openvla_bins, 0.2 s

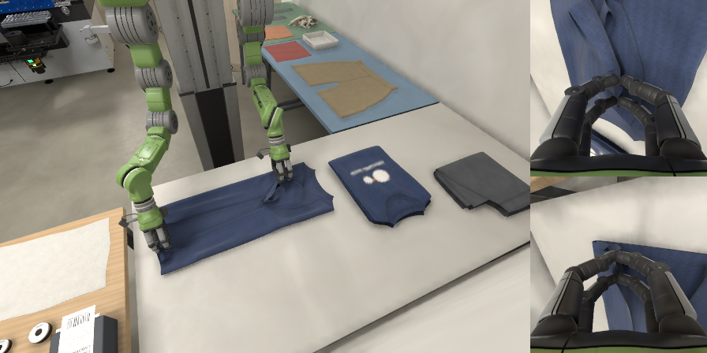R -345 236 806, 19 92 36, -31 -29 91, 0, tips 19 -8 145, 18 3 143, -18 4 143, -18 -5 144. L 76 8 976, 19 91 38, -31 -31 90, 0, tips 18 8 144, 18 -7 144, -18 -9 145, -18 7 144. Base. Camera 817, -1 -63 -78

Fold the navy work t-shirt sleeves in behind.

128 128 128 128 128 128 0 128 114 137 128 145 141 128 144 141 128 111 142 128 128 128 128 128 128 0 128 140 137 128 112 141 128 111 141 128 144 141 128 128 128
